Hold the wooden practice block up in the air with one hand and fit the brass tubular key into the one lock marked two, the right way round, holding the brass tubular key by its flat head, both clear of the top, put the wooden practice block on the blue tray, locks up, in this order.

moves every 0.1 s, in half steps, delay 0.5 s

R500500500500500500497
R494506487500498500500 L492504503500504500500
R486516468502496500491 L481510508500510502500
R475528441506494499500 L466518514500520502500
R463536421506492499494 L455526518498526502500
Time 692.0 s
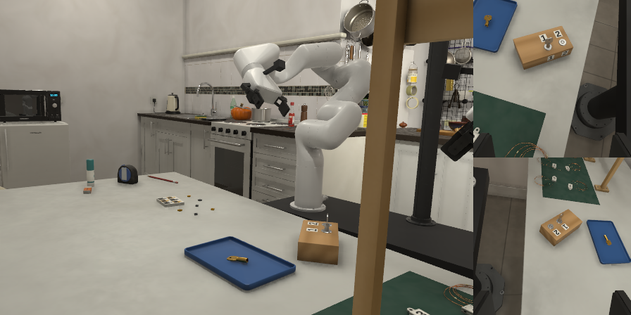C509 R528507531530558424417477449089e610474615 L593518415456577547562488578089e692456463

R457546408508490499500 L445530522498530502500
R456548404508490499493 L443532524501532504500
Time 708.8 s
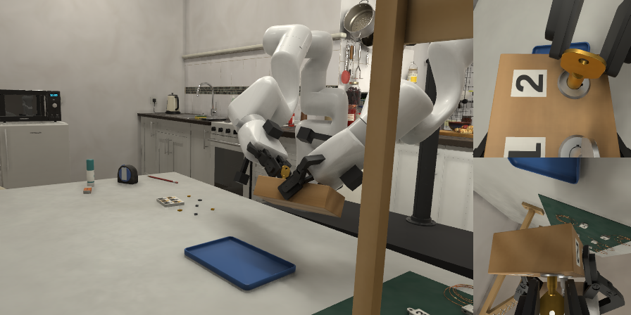C509 R523537448527543414580539545021e559456570 L528546430430570515558542570079e652457456

hold
hold
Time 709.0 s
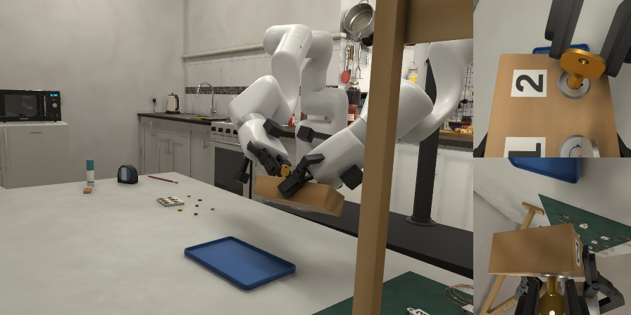C509 R523536448527543414580539545021e560456571 L528546431430570516558542570079e652457456

hold
R500500500
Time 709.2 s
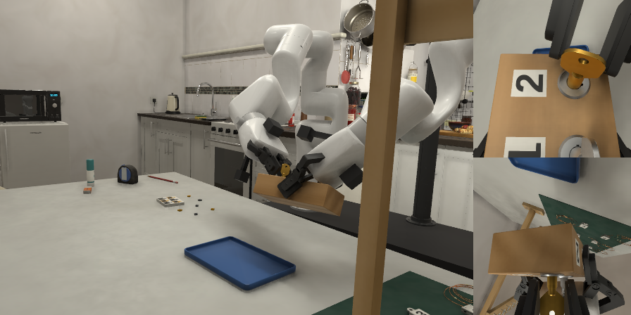C509 R523536448527543414580540545021e560456571 L528545431430569516558542570079e652457456

R500502500500500500521
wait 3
R498498502
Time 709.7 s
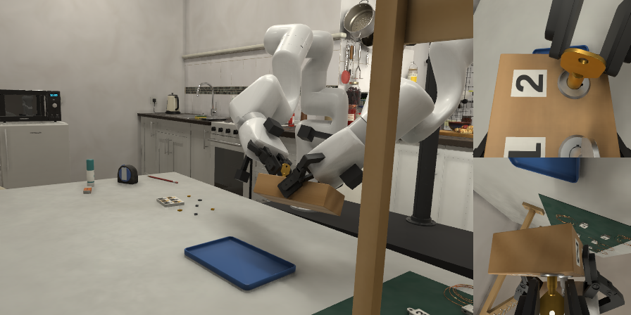C509 R523536448527543414580540545021e560456571 L529545431430569516558542570079e652457456

R498492511
R494482523
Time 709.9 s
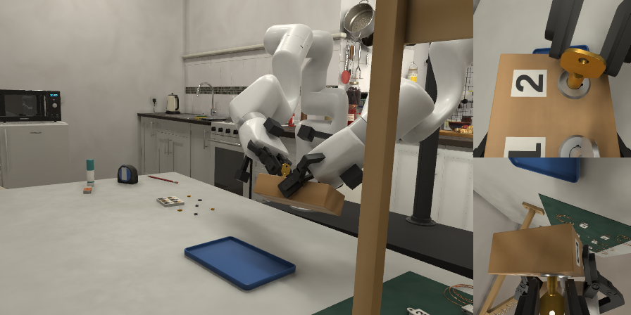C509 R523536448527543414580540545029e560456571 L529546431430569516558542570079e652457456

R491472542
R488466559 L498498500502500500500
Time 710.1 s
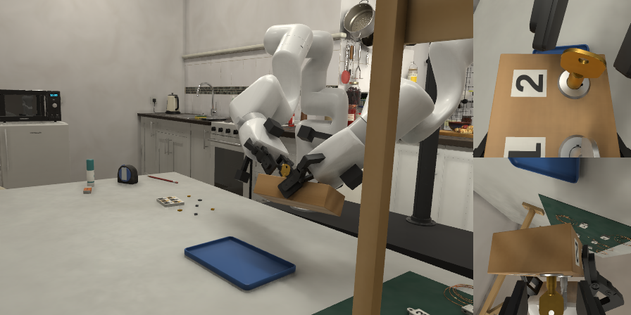C509 R523536448527543414580540545042e560456571 L528546431430569516558542570079e652457456

R482466579 L482504501507502495500
R474472592 L462514503512502490500
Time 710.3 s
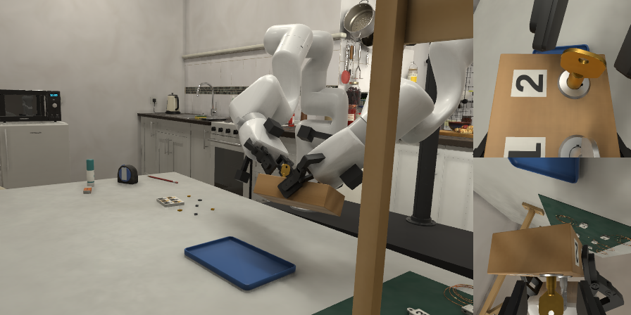C509 R523536448527543414580539545042e560455572 L528546431430569516558542570079e652457456

R470476601 L438528505519504482500
R470476605e532504565 L422534508525506479500
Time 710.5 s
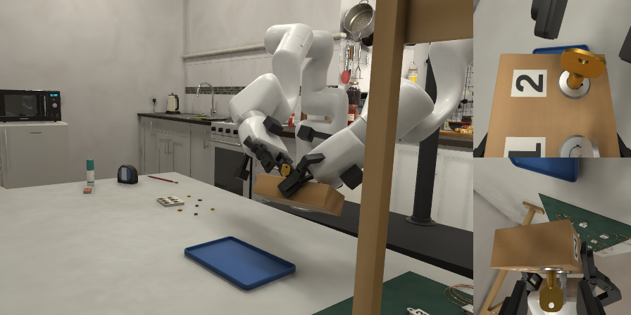C509 R523534451527543414580540545042e562455575 L528546431430569516558542570079e652457456

R470478605 L414540506528506477500
R472480605 L419546504526506477500
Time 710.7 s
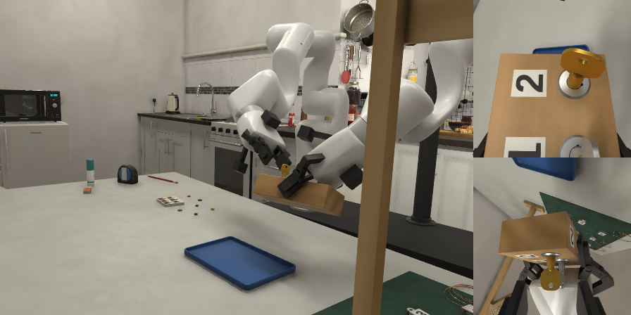C509 R521530458526543414580540544042e566454582 L528546431430570517558541570079e651458455

R472478603500498500500 L438558505523504482500e415572481
R470478605 L456564504518504487500
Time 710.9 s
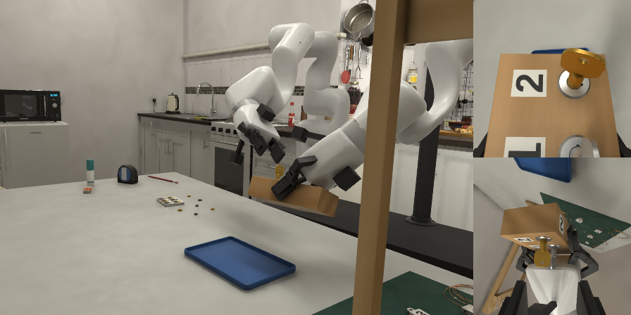C509 R518527469526543414580540544042e570454589 L523548431434572521561534572079e644461454

R470478605 L476556502513502492500
R471480599 L490540500
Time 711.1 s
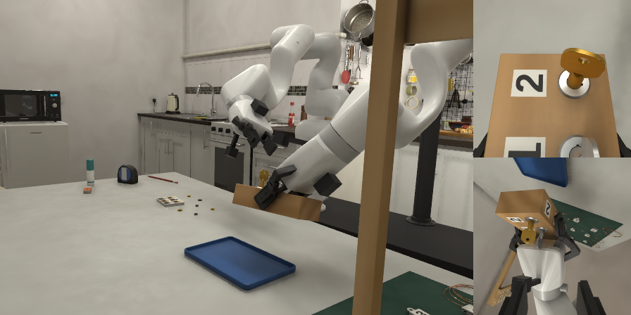C509 R515525480526543414581540544042e573455596 L514552432441575530565522573079e633467452

R477482584 L500518498
R480486560
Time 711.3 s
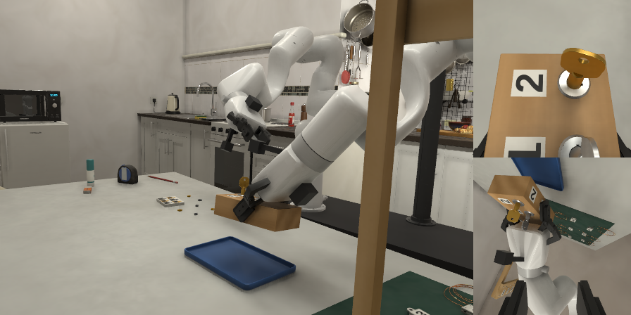C509 R512523490526543414580540544042e577456601 L506558433449577538568509573079e624474449

R490492532 L500498500500500500500
R496496511
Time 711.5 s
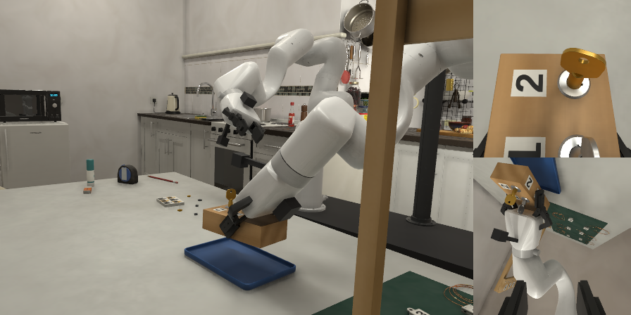C509 R509520501526543413580540544042e581457604 L502565433453577543569501572079e619480448

hold
hold
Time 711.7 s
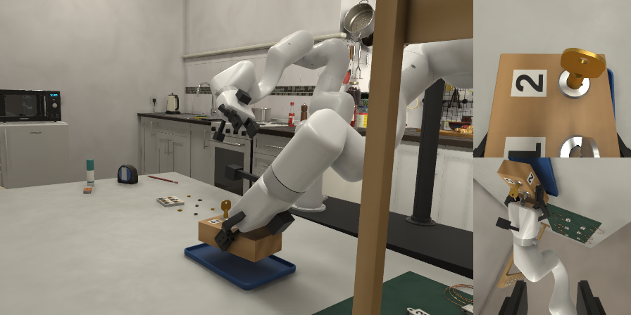C509 R506518511526543413580540544042e583458605 L501569433453576544569500572079e618482447

L502506498
R500500500 L502516498
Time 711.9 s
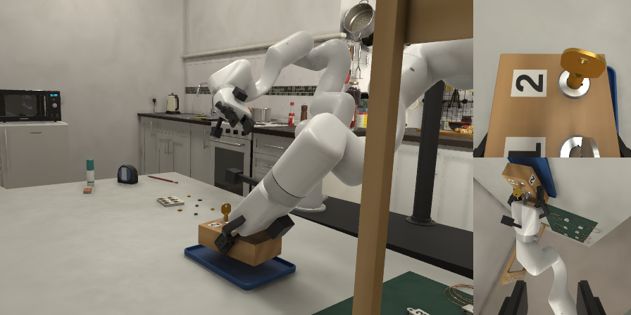C509 R504517517526543413580540544042e584458605 L501569433453576544569500573079e618482447

L502526500
L500526500
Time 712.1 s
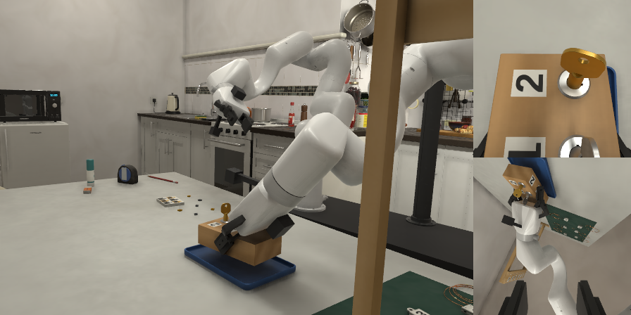C509 R504517517526543414580540544042e584458605 L501569433453576545569500572079e618482447

L500520500
L500512500
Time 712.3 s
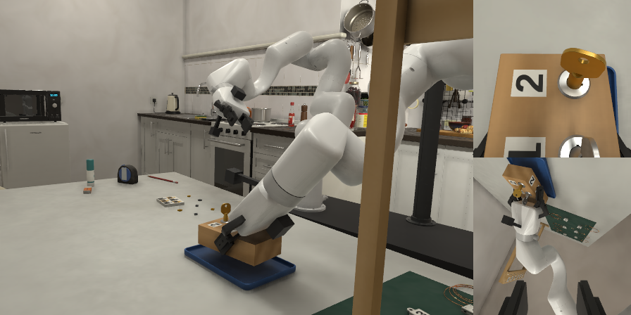C509 R504517517527543414580540545042e584458605 L501569433453576544569500572079e618482447

L500502500
L500502500500500500510
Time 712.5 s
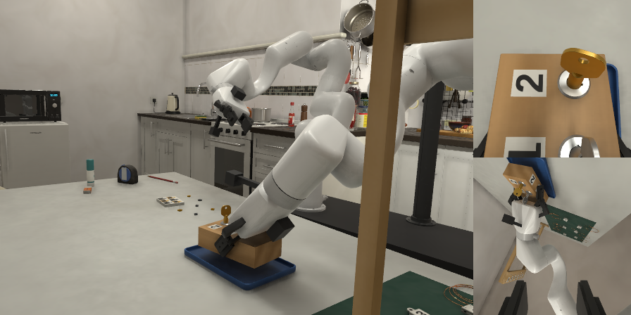C509 R504517517527543414580540545042e583458605 L501572433453576545569500572079e617483447

L500502500
hold
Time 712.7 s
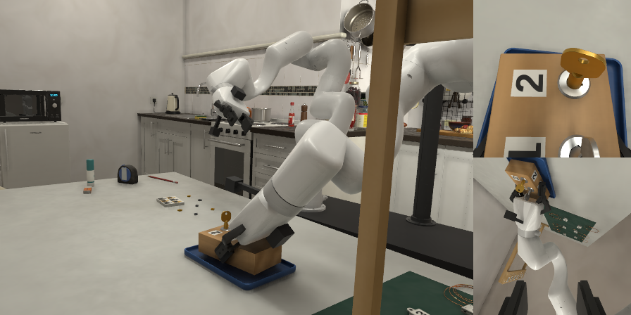C509 R504517517527543414580540545042e583458605 L501575433453576545569500572079e616484446

hold
hold
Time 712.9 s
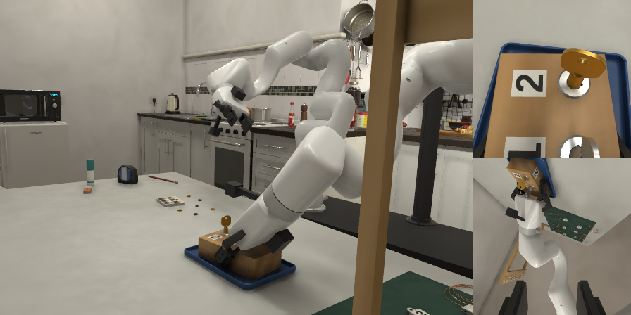C509 R504517517527543414580540545042e583458605 L501576433453576544569500572079e616484446

hold
hold
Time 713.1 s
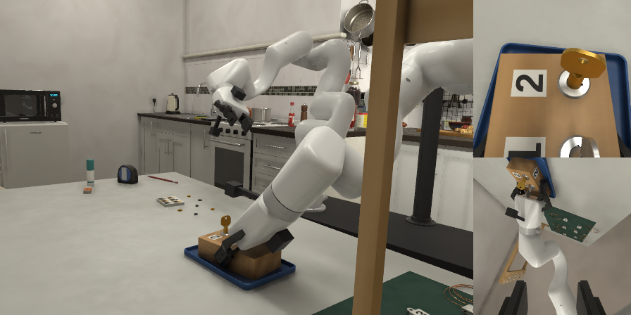C509 R504517517527543414580540545042e583458605 L501576433453576544569500572085e616484446

L507490493
L514476485
